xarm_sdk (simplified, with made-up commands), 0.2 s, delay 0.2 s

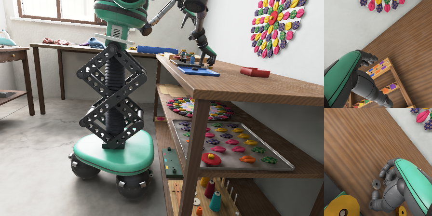R 526 36 799, 0 0 -100, 95 32 0, 21, tips 17 22 106, 17 72 107, 6 44 74, -10 40 66, -22 39 60. L 468 392 1051, 0 0 -100, -100 0 0, 96, tips 15 12 123, 21 -106 124, 4 -106 125, -13 -107 122, -28 -104 102. Base. Camera 119 -1169 916, 12 94 -31, 99 -10 9
right.set_servo_cartesian([526.5, 35.7, 799.4, 179.8, -0.1, 108.5])
right.set_gripper_position(186)
right.move_thumb(16.7, 21.9, 106.3)
right.move_index(16.8, 72.2, 107.5)
right.move_middle(6.2, 43.6, 74.3)
right.move_ring(-9.9, 40.5, 66.0)
right.move_little(-21.5, 38.9, 59.6)
left.set_servo_cartesian([468.3, 391.9, 1050.7, 179.9, 0.0, -90.0])
left.set_gripper_position(850)
left.move_thumb(15.0, 12.0, 123.1)
left.move_index(21.1, -105.7, 124.2)
left.move_middle(3.9, -106.2, 125.3)
left.move_ring(-12.6, -106.9, 121.5)
left.move_little(-28.2, -104.4, 102.2)
base.move(0.0, 0.0, 0.0)

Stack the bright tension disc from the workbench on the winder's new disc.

right.set_servo_cartesian([526.6, 35.8, 793.3, 179.8, -0.1, 108.5])
right.set_gripper_position(165)
right.move_thumb(16.7, 24.9, 106.1)
right.move_index(16.9, 69.8, 107.9)
right.move_middle(6.2, 43.7, 73.6)
right.move_little(-21.3, 38.9, 59.6)
left.set_servo_cartesian([468.1, 391.9, 1050.9, 180.0, 0.0, -90.0])
